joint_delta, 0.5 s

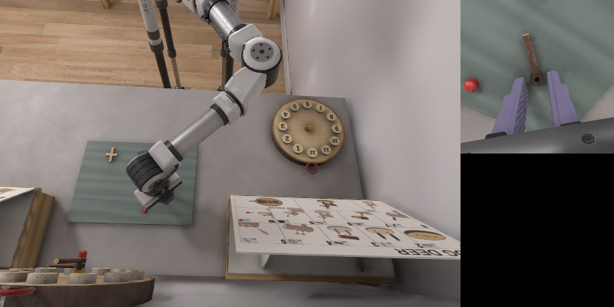R joints -37 90 98 90 89 82 89, 791 -73 813, -1 0 -100, -63 78 0, 23. Torso joints 612. Base. Camera 970 70 1558, -38 7 -92, 5 100 5

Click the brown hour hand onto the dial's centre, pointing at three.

R502490510496509490501484 B500500500
